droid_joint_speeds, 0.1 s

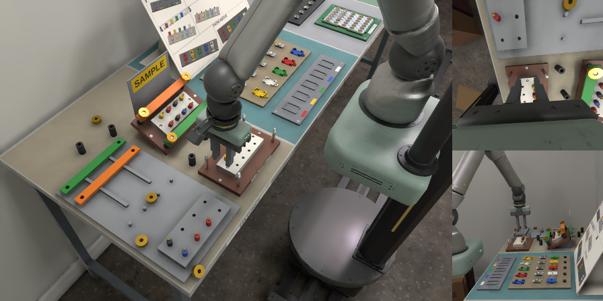R joints -41 30 18 112 -14 40 -22, 309 388 87, 0 0 -100, 100 -1 0, 26. Torso joints 499. Base. Camera 18 841 755, 34 -54 -77, -84 -55 2

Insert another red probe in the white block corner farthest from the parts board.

[-0.48, 0.35, 0.00, -0.63, -0.06, 0.30, 0.41, 0.77, 0.000, 0.000, 0.000, 0.00]
